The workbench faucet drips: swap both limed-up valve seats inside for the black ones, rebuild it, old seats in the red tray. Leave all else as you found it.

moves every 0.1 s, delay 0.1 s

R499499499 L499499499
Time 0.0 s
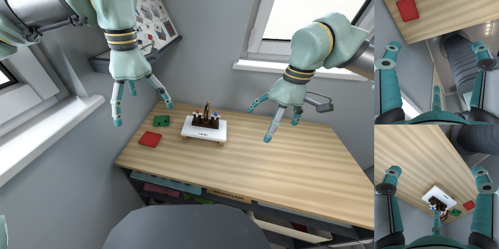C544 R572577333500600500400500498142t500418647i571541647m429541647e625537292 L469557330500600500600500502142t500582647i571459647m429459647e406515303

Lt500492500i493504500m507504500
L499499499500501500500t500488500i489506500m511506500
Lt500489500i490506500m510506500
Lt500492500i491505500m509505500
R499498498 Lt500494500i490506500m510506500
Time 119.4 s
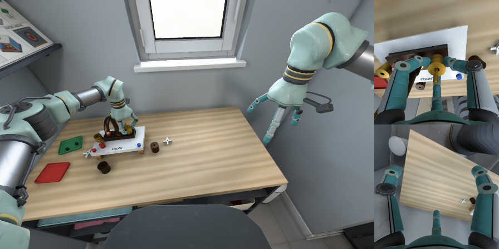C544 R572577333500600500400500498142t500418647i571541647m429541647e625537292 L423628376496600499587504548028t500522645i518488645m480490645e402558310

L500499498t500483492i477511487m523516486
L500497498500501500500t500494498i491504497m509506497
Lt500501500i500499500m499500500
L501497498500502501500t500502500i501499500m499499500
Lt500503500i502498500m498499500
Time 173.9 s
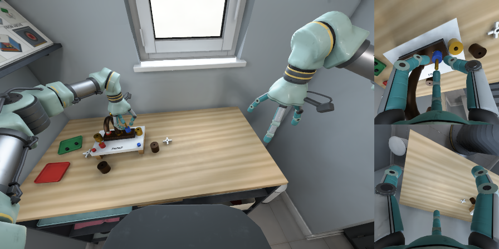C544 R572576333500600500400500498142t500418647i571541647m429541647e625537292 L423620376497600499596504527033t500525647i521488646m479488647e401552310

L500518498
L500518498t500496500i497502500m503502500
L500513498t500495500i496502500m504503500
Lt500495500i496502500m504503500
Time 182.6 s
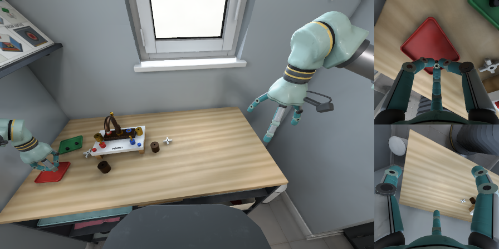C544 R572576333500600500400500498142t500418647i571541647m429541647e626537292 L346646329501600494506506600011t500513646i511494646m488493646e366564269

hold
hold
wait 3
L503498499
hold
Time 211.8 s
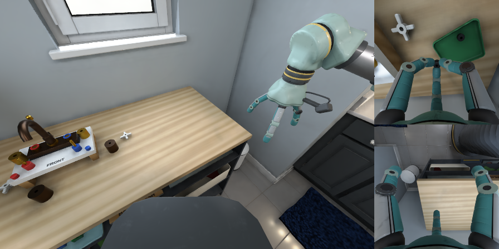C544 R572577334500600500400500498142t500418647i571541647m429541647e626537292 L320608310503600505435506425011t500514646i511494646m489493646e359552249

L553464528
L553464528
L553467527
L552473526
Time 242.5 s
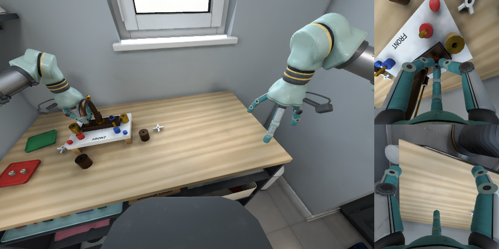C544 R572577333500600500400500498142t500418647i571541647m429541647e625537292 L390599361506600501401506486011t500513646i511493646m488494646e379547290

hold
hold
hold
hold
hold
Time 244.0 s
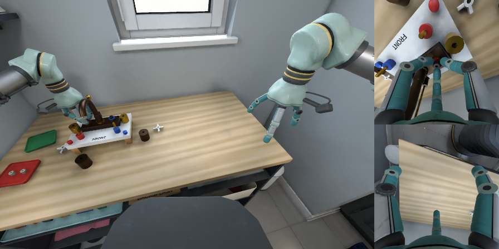C544 R572577333500600500400500498142t500418647i571541647m429541647e625537292 L390599361506600502401506488019t500517646i515492646m484492646e379546290

L501452498i502499500m500499500
L501449498m500499501
L501448499m499499501
L501448499t500502501i502499501m498499501
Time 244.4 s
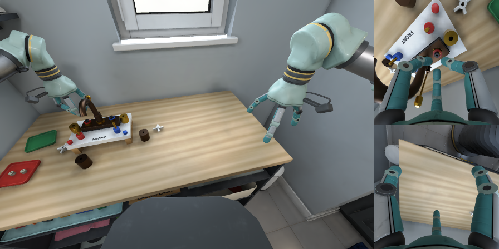C544 R572577333500600500400500498142t500418647i571541647m429541647e625537292 L390584361506600502401506488022t500519646i516491646m483491646e381537291

L504451498500507500500t500506500i505497500m495497500
L509455497500519501500t500505500
L515463495500534501500
L521472495500549501500
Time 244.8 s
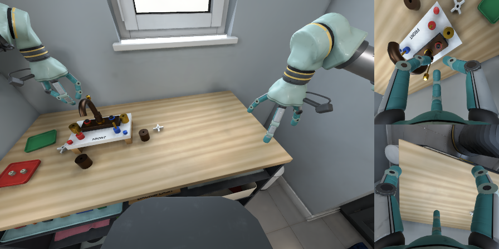C544 R572577333500600500400500498142t500418647i571541647m429541647e625537292 L391570361506600501400506497032t500524646i520488646m479488646e385528292

L525481494500559501500
L527487493500564501500
L528491493500567501500
L528494493500567500500
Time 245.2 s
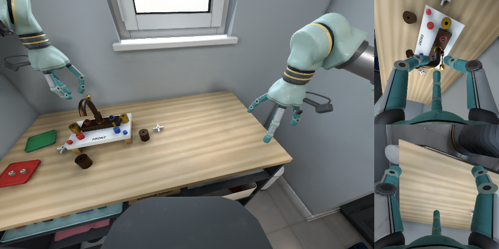C544 R572577333500600500400500498142t500418647i571541647m429541647e625537292 L398564360505600498415505553034t500525646i521488646m478488646e388522292

L529496493500568500500
L528497492500568500500
L527497492501568500500
L527497492501568500500
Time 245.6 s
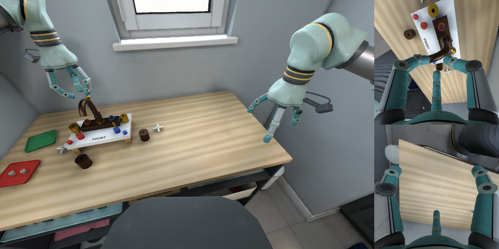C544 R572577333500600500400500498142t500418647i571541647m429541647e625537292 L406563358502600495470505595034t500525646i521488646m478488646e390519293

L528500492501567500500
L529504493501567500500
L530511492501567500500
L528518492501568500500
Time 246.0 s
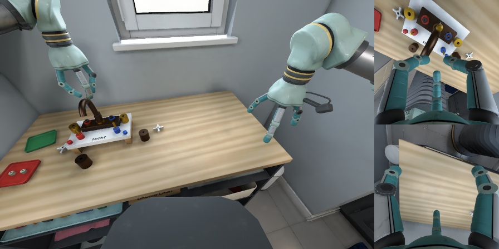C544 R572577333500600500400500498142t500418647i571541647m429541647e625537292 L414563356499600496531504595034t500525646i521488646m478488646e391517293

L525526493500563500500
L521534494500554500500
L516540495500539500500
L510542496
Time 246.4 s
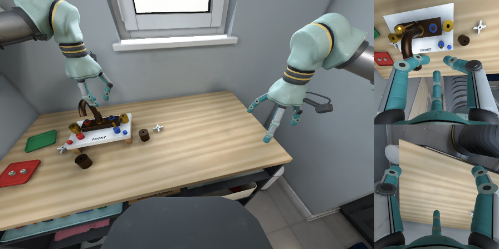C544 R572577333500600500400500498142t500418647i571541647m429541647e625537292 L422572355496600498586504550034t500525646i521488646m478488646e390520294

L504542497500511499500
L501542498
L500538499
L500533499
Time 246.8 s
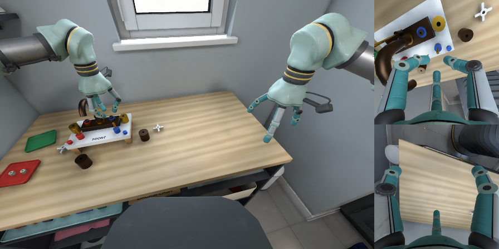C544 R572577333500600500400500498142t500418647i571541647m429541647e625537292 L424585354496600499593504537034t500525646i521488646m478488646e388527295

L500523499
hold
hold
hold
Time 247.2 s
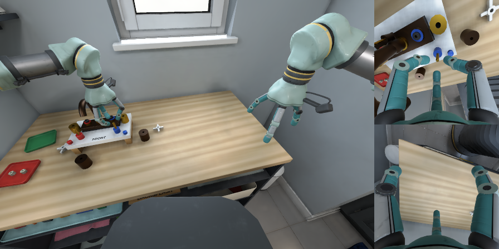C544 R572577333500600500400500498142t500418647i571541647m429541647e625537292 L424592354497600499593504537034t500525646i521488646m478488646e387531295

hold
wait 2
L501508499
L501517499
L501527498
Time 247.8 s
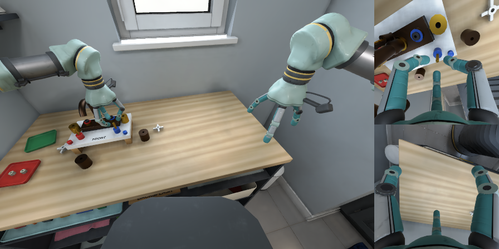C544 R572577333500600500400500498142t500418647i571541647m429541647e625537292 L424593354497600499593503537034t500525646i521488646m478488646e387532296

L501531498
L500530498
L500525498t500497500i497502500m504502500
L500517499t500496500i496502500
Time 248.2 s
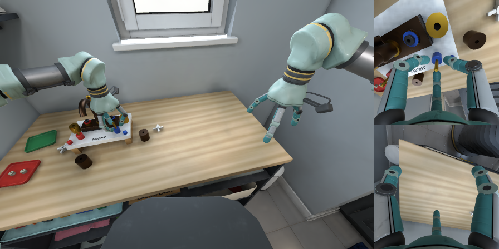C544 R572577333500600500400500498142t500418647i571541647m429541647e625537292 L424603354497600499593504537034t500525646i521488646m478488646e386537296

L500509499501501500500t500496500m504502500
Lt500496500i496502500m504502500
L500500499501502500500t500498500i498501500m502501500
Lt500497499i495503498m505503498
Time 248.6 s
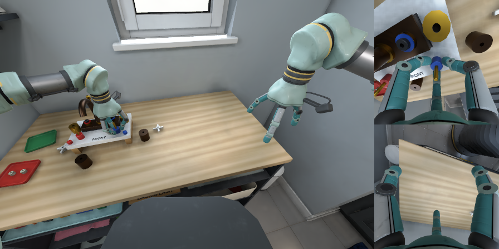C544 R572577333500600500400500498142t500418647i571541647m429541647e625537292 L424606354497600499593503536023t500519646i517490646m483490647e386538296

L500498499500502500500t500493497i490506495m511506495
L500491499t500488494i484509491m516509491
L499482500i485508492
L494469508500500500500m514508492
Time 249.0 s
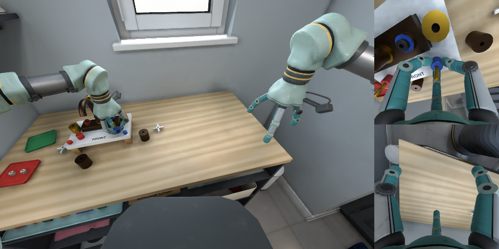C544 R572577333500600500400500498142t500418647i571541647m429541647e625537292 L424605354497600499594503535019t500518645i515491645m485492646e386537296

L487459519500499500500
L479457531500498500500
L474462539500498500500
L477481535500498500500
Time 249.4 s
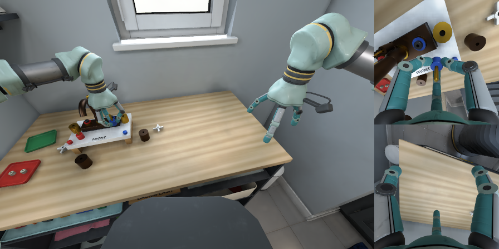C544 R572577333500600500400500498142t500418647i571541647m429541647e625537292 L420594360497600499593503536019t500518645i515491645m485492646e390532298

L484498524
L491506512
hold
L498502501
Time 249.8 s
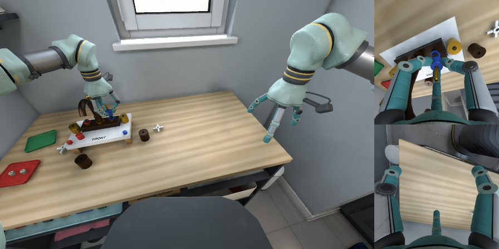C544 R572577333500600500400500498142t500418647i571541647m429541647e625537292 L415593368497600499593503537019t500518645i515491645m485492646e394532301

hold
hold
hold
hold
L500500499
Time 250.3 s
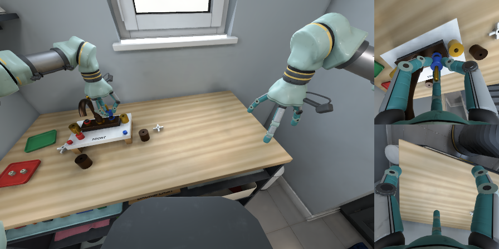C544 R572577333500600500400500498142t500418647i571541647m429541647e625537292 L415593368497600499593503537019t500518645i515491645m485492646e394532301

L500502498
L499504498
L499506499
L499507499
L500507499499500499500
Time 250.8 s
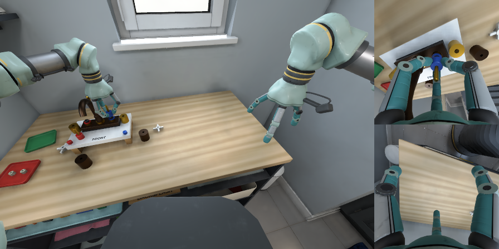C544 R572577333500600500400500498142t500418647i571541647m429541647e625537292 L415595368497600499593503537019t500518645i515491645m485492646e394533302

L500507499
L500506499
L500505499500500500500
hold
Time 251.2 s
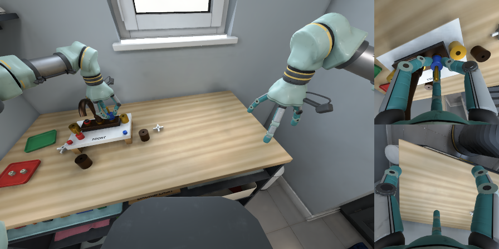C544 R572577333500600500400500498142t500418647i571541647m429541647e625537292 L415597368498600498593503537019t500518645i515491645m485492646e394534302

hold
Li486509492
hold
hold
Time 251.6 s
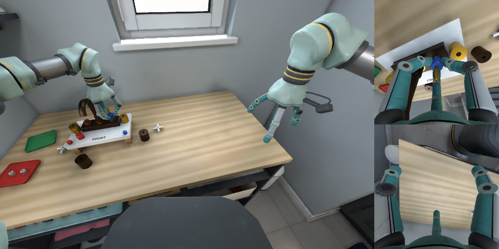C544 R572577333500600500400500498142t500418647i571541647m429541647e625537292 L415598368497600498593503537019t500518645i515491645m485492646e394535302

hold
Lt500490496i488508493m512507493
L500499498500501500500t500496498i494504497m506503497
Lt500501500i501500500m499500500
L500498498500502500500t500502500i501499500m499499500
L500490499t500503500i502499500m498499500
L502482499t500500499i500500499m500500499
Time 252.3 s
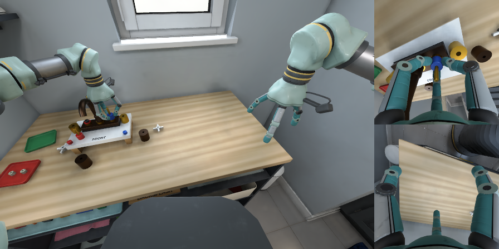C544 R572577333500600500400500498142t500418647i571541647m429541647e625537292 L415598368497600498593503536024t500521646i517490646m483491646e394535302

L510477502497504499500t500502500i502499500m498499500
L520478505494507498500t500507501i507495501m492495501
L530489509490511497500t500508501i508495501
L536502511488513496500t500507501
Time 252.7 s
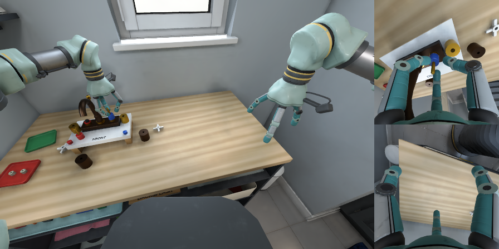C544 R572577333500600500400500498142t500418647i571541647m429541647e625537292 L418592369498600495595503532033t500525646i521488646m479488646e397532304

L531515509490511497500m497498500
L522521505
L511517501
L504510499
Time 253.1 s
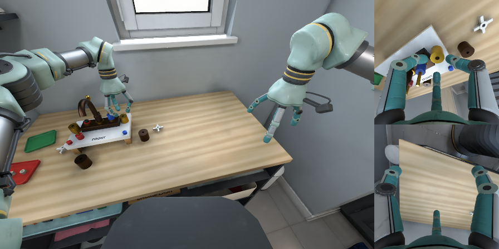C544 R571577333500600500400500498142t500418647i571541647m429541647e625537291 L427597372500599485598503521043t500530647i525485646m475485647e409534311

hold
hold
hold
hold
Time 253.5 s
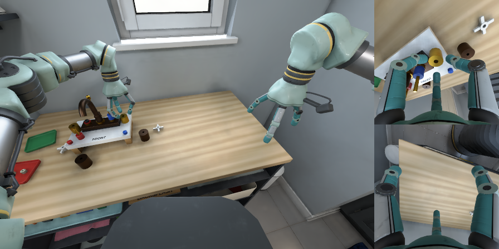C544 R572577333500600500400500498142t500418647i571541647m429541647e625537292 L427598372500599485598503521043t500530647i525485646m474485647e410535312

Li501500500
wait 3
L498506497
L498513496
L498519496
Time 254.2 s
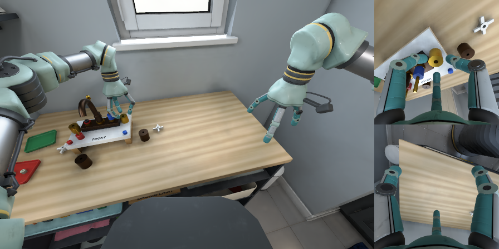C544 R572577333500600500400500498142t500418647i571541647m429541647e625537292 L427598372500599485598503521044t500530647i526485646m474485647e410535312

L498519497t500496500i497501500m503502500
L499513498500501500500t500495500i496502500m504502500
Lt500495500m504502500
Lt500495500i496502500m504502500
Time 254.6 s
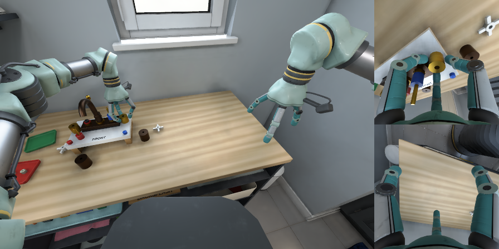C544 R572577333500600500400500498142t500418647i571541647m429541647e625537292 L427604372500599485598503520037t500526647i524487646m477487647e408539312

L500500498500502500500t500501500i496502500m503502500
Lt500497499i497502499m504502499
L499498498500502499500t500493497i492505496m509505496
L500491498t500488495i487507494m514508493
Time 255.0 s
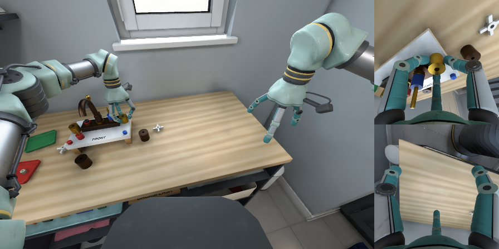C544 R572577333500600500400500498142t500418647i571541647m429541647e625537292 L427605372500599485598503519033t500525647i521488646m479488647e408539312

L500483498i487507494
L500471498
L499463498m512508494
L495453496502498501500t500489496i486507494m513509494
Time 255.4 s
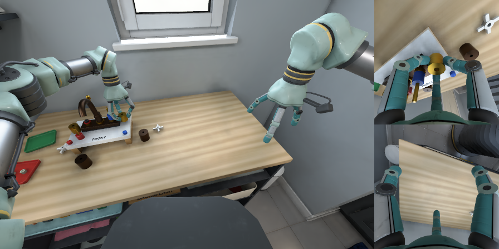C544 R572577333500600500400500498142t500418647i571541647m429541647e625537292 L427600371501599485598502518031t500523646i521488646m480488646e409535311

L490446494504495502500t500488495i485508493m514510493
L481444491507491503500
L474449487509487504500
L471468486510486504500
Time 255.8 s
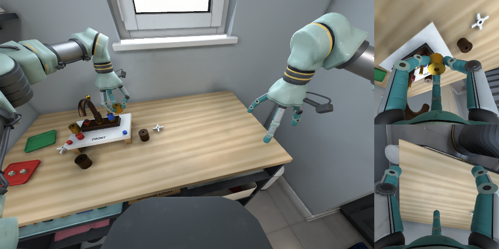C544 R572577333500600500400500498142t500418647i571541647m429541647e625537292 L423585370499599489597503523031t500523646i521488646m480488646e405526307

L473489487510486504500
L481511491
L489523495504494502500
L496527497
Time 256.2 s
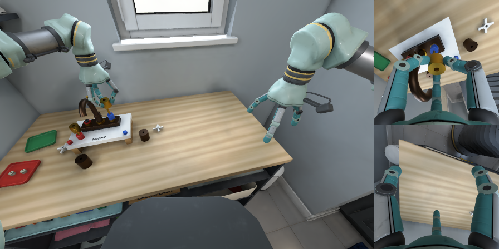C544 R572577333500600500400500498142t500418647i571541647m429541647e625537292 L416581368496600498593504536031t500523646i521488646m480488646e396525301

L499523498
L500515498
L500507498
hold
